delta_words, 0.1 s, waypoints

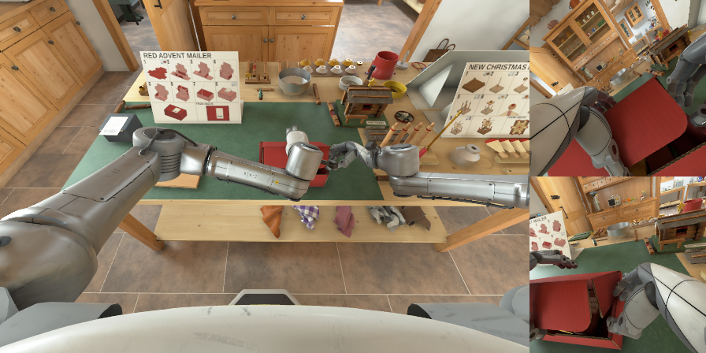R 232 575 478, -71 70 1, 14 13 98, 40, tips 14 24 133, 25 80 135, 6 80 135, -11 82 132. L 112 547 492, -1 95 31, 0 31 -95, 104, tips 8 18 128, 25 -121 130, 7 -122 131, -11 -121 127. Base. Head 0 54. Camera 1428, 0 81 58, 100 0 0

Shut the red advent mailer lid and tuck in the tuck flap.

R down 12 tipaway 1 open 4t499498501i500501500m500501500r500501500 L down 3 away 10 tipaway 3t500498501i500500499m500500500r500500499 B500500500
